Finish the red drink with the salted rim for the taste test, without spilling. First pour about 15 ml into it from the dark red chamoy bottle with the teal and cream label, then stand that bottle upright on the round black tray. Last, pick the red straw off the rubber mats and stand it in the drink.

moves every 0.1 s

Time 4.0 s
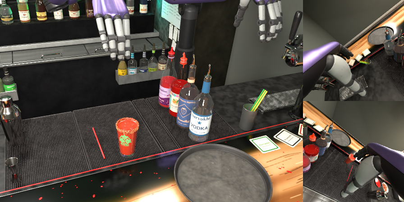C532 R468618553499600500538500407168t526481716i537682718m507683719r478684713l451681680e372599658 L618605587500600500461500592168t526518716i537318718m507317719r478316713l451319680e714542671

R498499503t500501500i500499500m500499500r500499500l500499500 L500499502
R502495502500500500500t500509501i500491501m500491500r500491500l500493504
R503491501500501500500t500512501i500485501m500488500r500488500l500492504
R506487501500503499500t500515501i500487500m500488500r500488500
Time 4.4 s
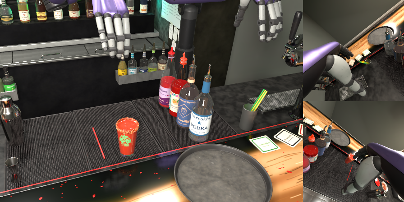C532 R469616553500600500536501407152t527493717i537668720m507672719r478673713l452671685e372598658 L618605587500600500461500592168t526518716i537318718m507317719r478316713l451319680e714542671

R511484502500504499500t500513500i500489500m500488500r500488500l500493503
R516484502500504499500t500512500i500488500m500488500r500488500l500491504
R520485501499505498500t500512500i500488500m500488500r500488500l500487504
R523486501499505497500t500513500i500489500m500488500r500488500l500488502
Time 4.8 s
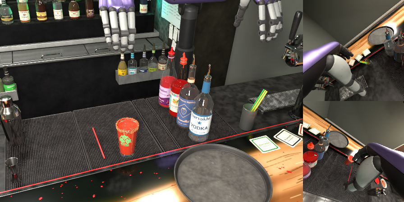C532 R477610552501600501529501404119t527510718i537653719m507657719r478657713l452655691e371584653 L618605587500600500461500592168t526518716i537318718m507317719r478316713l451319680e714542671

R523488502499505498500t500511500i500488500m500488500r500488500l500489501
R523490502499505498500t500510500i500488500m500488500r500488500l499489500
R523492502498505497500t500510500i500488500m500488500r500488500l499489500
R524493503498505496500t500510500i500488500m500488500r500488500l500490500
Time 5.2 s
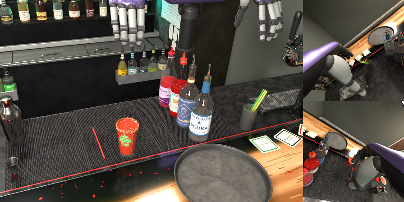C532 R487606552502600501520501402089t527524718i537637720m507640719r478640713l452639691e372559648 L618605587500600500461500592168t526518716i537318718m507317719r478316713l451319680e714542671

R525494503498505496500t500509500i500488500m500488500r500488500l500489500
R525495503499505496500t500509500i500488500m500488500r500488500l500489500
R526495503498505496500t500509500i500489500m500488500r500488500l500490500e523440482
R526496504498504496500t500510500i500495500m500495500r500495500l500496500
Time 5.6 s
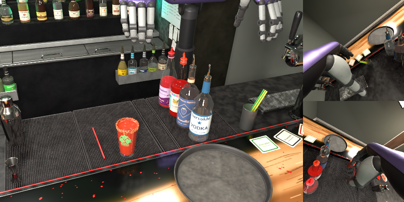C532 R499605553504600501512500401061t527536718i537622720m507624719r478624713l452626691e377535645 L618605587500600500461500592168t526518716i537318718m507317719r478316713l451319680e714542671

R526498504499504497500t500510500i500497500m500495500r500495500l500498500
R525498504499505497500t500502500i500497500m500498500
R526499505499505496500t501510498i500492499m500494499
R526500506499505496500t500503500i500498500m500499500
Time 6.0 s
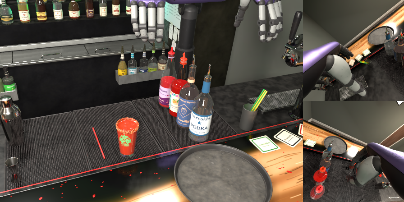C532 R510605554507600500504500400046t527546717i536616719m507619719r478621713l452625691e386518640 L618605587500600500461500592168t526518716i537318718m507317719r478316713l451319680e714542671

R526500506499505497500t500510498i500497499m500498499
R525502506499504497500t499497501i500504500m500501500
R526503506500504497500
R525505507500505497500i500504501
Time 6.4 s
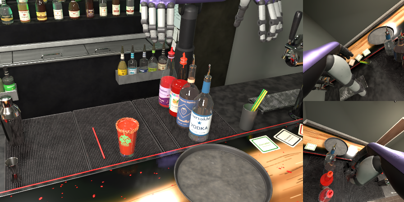C532 R522606556509600499495499400049t526545718i537619719m507620719r478621713l452625691e398505634 L618605587500600500461500592168t526518716i537318718m507317719r478316713l451319680e714542671

R525506508500505498500
R523508509500505498500
R523510509500505497500e537489472
R520512508500504497500
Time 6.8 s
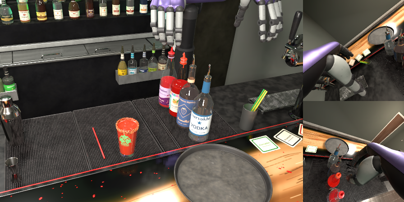C532 R532610559511599498487499401050t526544718i537620720m507620719r478621713l452625691e412497627 L618605587500600500461500592168t526518716i537318718m507317719r478316713l451319680e714542671

R517514507500504498500
R513514506500503498500
R509514505500502498500
R505511504
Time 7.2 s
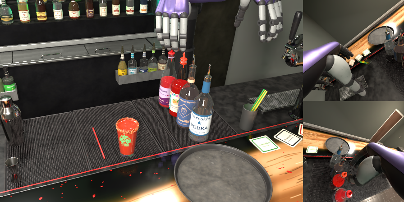C532 R537616561513599497482499402050t526544718i537620720m507620719r478621713l452625691e421494621 L618605587500600500461500592168t526518716i537318718m507317719r478316713l451319680e714542671

R502508503501500499500
R500504502
R499501502
hold
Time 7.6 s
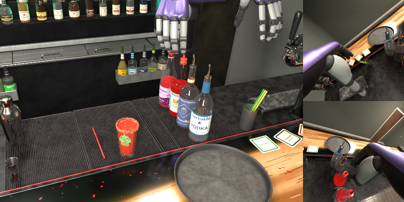C532 R538619561513599498482500402050t526544718i537620720m507620719r478621713l452625691e422495620 L618605587500600500461500592168t526518716i537318718m507317719r478316713l451319680e714542671

hold
hold
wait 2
R499499503
hold
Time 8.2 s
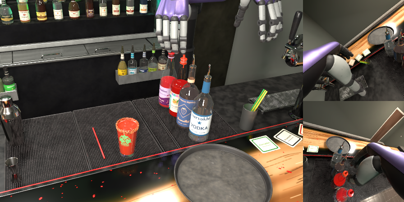C532 R538619562513599498482500402050t526544718i537620720m507620719r478621713l452625691e422495620 L618605587500600500461500592168t526518716i537318718m507317719r478316713l451319680e714542671

hold
hold
hold
R505504501500504503500t500503500i500497500m500497501r500497500l500497500
R510511501501506506500t500505499i500497499m499500500e547500469
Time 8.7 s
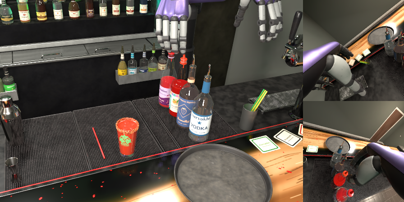C532 R538619561512599498480500402049t526545718i537619720m507620719r478620713l452624691e425494619 L617605587500600500461500592168t526518716i537318718m507317719r478316713l451319680e714542671

R512523502501504505500t500502500i500498500m500498500e538517463
R507533501e527524467
R502541500e523524471
R500542501m500499500e521525473
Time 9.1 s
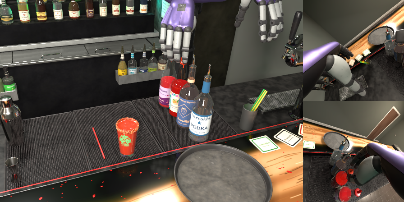C532 R542632561506600498476500403045t526547718i537618720m507618719r478618713l452622691e437499608 L618606587500600500461500592168t526518716i537318718m507317719r478316713l451319680e714542671

R501536502
R503527502
R502515502
R499505502
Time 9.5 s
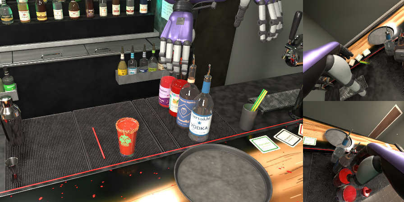C532 R543645561507600498477500403045t526547718i537617720m507617719r478618713l452622691e441505603 L618605587500600500461500592168t526518716i537318718m507317719r478316713l451319680e714542671

R498499502
hold
hold
hold
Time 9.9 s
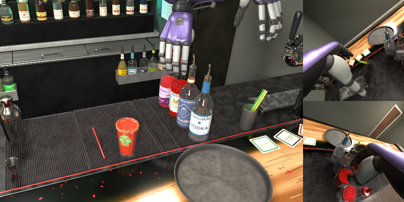C532 R542645561508600498477500403045t526547718i537617720m507617719r478618713l452622691e441506603 L617605587500600500461500592168t526518716i537318718m507317719r478316713l451319680e714542671

R500500501
R500500501
hold
hold
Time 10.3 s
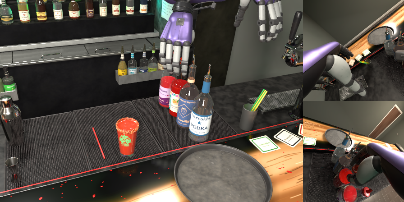C532 R542645561508600498477500403045t526547718i537617720m507617719r478618713l452622691e441506602 L617605587500600500461500592168t526518716i537318718m507317719r478316713l451319680e714542671

hold
Rt500502500i500497500m500499500r500498500l500498500
Rt500505500i500494500m500495500r500495500l500495500
Rt500505500i500494500r500495500l500495500
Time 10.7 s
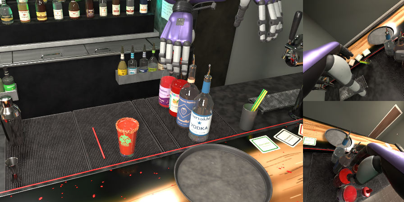C532 R543645561508600498477500403038t526549718i536613720m507614719r478615713l452619691e441506602 L618605587500600500461500592168t526518716i537318718m507317719r478316713l451319680e714542671

Rt500500499i500494500m500495500r500495500l500494500
Rt500499500i500494500m500495500r500495500l500494500
Rt500499500i500494500m500495500r500495500l500494500
Ri500494500m500495500r500495500l500494500
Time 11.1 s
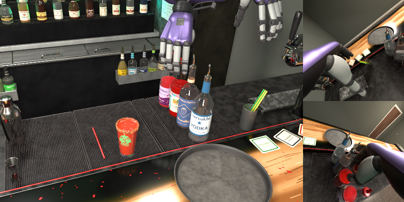C532 R543645561508600498476500403032t526548718i536605720m507607719r478608713l452611691e441506602 L618605587500600500461500592168t526518716i537318718m507317719r478316713l451319680e714542671

Ri500494500m500495500r500495500l500494500
Ri500493500m500495500r500495500l500494500
Ri500499499m500495500r500495500l500494500
Rm500495500r500495500l500494500
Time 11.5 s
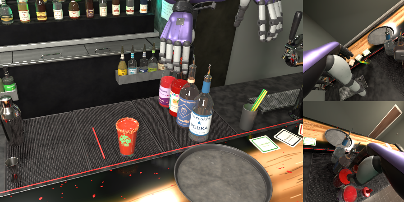C532 R543645561508600498476500403028t526547718i537602720m507602719r478602713l452604691e441506602 L618605587500600500461500592168t526518716i537318718m507317719r478316713l451319680e714542671

Rt500505500i500495499m500500499r500493500l500495500
Rt501515497i500489498m500498498
Rt502523494i499486496m500496497
Rt502524493i499485495m500494498
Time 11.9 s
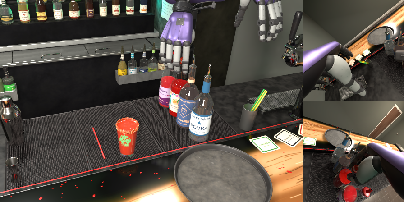C532 R543645561508600498476500403025t526551718i537601720m507602719r478595713l452599691e441506602 L618605587500600500461500592168t526518716i537318718m507317719r478316713l451319680e714542671

Rt502522494
hold
Rt502523494
Ri498485495
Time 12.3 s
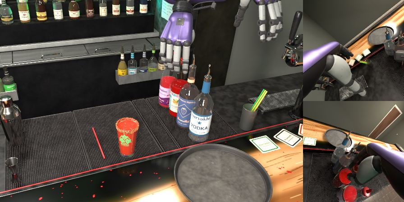C532 R543645561508600498477500403024t526551718i537601720m507601719r478595713l452599691e441505602 L618605587500600500461500592168t526518716i537318718m507317719r478316713l451319680e714542671

hold
Rt502524493i499484494
Rt502525493i499483494m501494497
Rt503526493
hold
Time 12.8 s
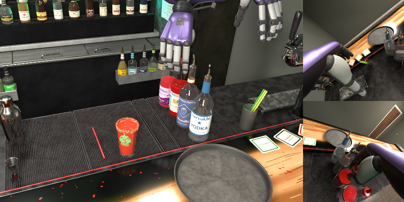C532 R543645561508600498477500403024t526551718i537601720m507602719r478595713l452599691e441505602 L618605587500600500461500592168t526518716i537318718m507317719r478316713l451319680e714542671

Rt503527492i498483494m500493497
Rt503528492i498482494
hold
Rt503529491i499481493
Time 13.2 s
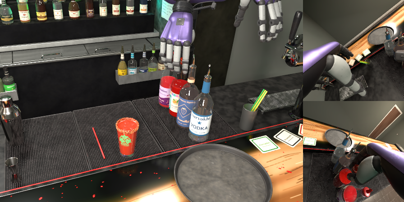C532 R543645561508600498477500403024t526551718i537601720m507601719r478595713l452599691e441505602 L618605587500600500461500592168t526518716i537318718m507317719r478316713l451319680e714542671

Rt503530491
Rm501492497
hold
hold
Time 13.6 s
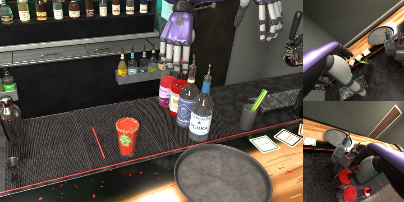C532 R543645561508600498477500403024t526551718i537600720m507601719r478595713l452599691e441506602 L618605587500600500461500592168t526518716i537318718m507317719r478316713l451319680e714542671

hold
R499498502
R499497502
R500496501
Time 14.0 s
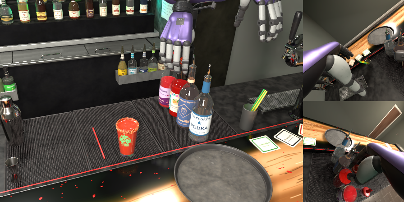C532 R542645561508600498476500403024t526551718i537600720m507602719r478595713l452599691e441505603 L618605587500600500461500592168t526518716i537318718m507317719r478316713l451319680e714542671

R500494501
R500493502
R500490502
R500488502
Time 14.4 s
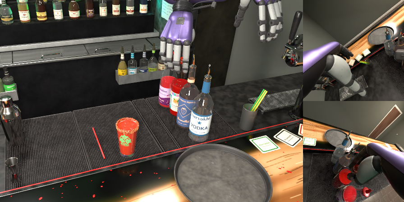C532 R543644561508600498477500403024t526551717i537600720m507602719r478595713l452599691e441505603 L618605587500600500461500592168t526518716i537318718m507317719r478316713l451319680e714542671

R499489502
R499494502m501488494
Rt502524492i498487495m501485493
Ri499492497m501484492
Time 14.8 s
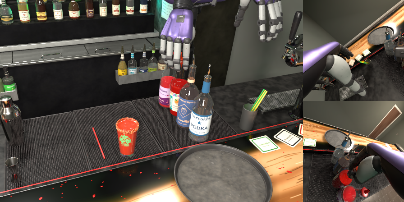C532 R543642561508600498476500403010t530561715i536588716m507606721r478595713l452599691e440504604 L618605587500600500461500592168t526518716i537318718m507317719r478316713l451319680e714542671

Rt498520494i500493498m501480492r500497500l500497500
Rt498518495i500495499m501485494
Rt498508498i499498499m501492497r500499500l500499500
R499500503t499500500i499502500m500501500r500503500l500503500
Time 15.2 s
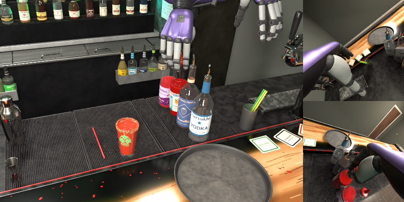C532 R543642561508600498476500403010t530561716i536588716m506606721r478593713l452597691e440504604 L618605587500600500461500592168t526518716i537318718m507317719r478316713l451319680e714542671

R499500504t500498500i500503500m500502500r500505500l500505500
R499501504t500497499i500504500m500502499r500505500l500505500
R498502504t500496499i500505500m500503499r500505500l500505500
R498503505t498489501i500517502m500510499r500512500l500514500
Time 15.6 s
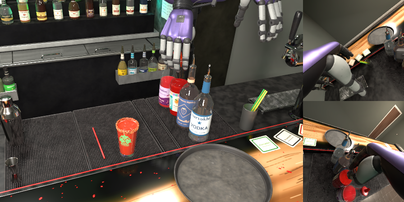C532 R542642562508600498476500403019t530556715i536593716m506610721r478600713l452604691e440504604 L618605587500600500461500592168t526518716i537318718m507317719r478316713l451319680e714542671

R498503505t496479502i500520502m501513499r500522500l500515500
R499503504t495478502i500518502l501513500
R499503504i501517501m500504499r500511500l500512500
R500503504t499501501i501510501
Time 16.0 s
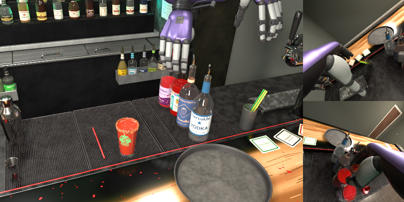C532 R542644563508600498477500403059t526534717i536616719m507622719r478621713l453621692e440505603 L618605587500600500461500592168t526518716i537318718m507317719r478316713l451319680e714542671

R500503503t501509500
R499502503t501509500
Ri500499500
hold
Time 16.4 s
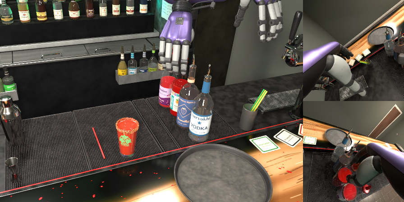C532 R542645564508600498476500403053t527542718i537621719m507622719r478622713l452626691e441505603 L618605587500600500461500592168t526518716i537318718m507317719r478316713l451319680e714542671

hold
R500499501
Rt500501500i500499500m500499500r500498500l500499500
Rt500505500i500496500m500495500r500495500l500495500
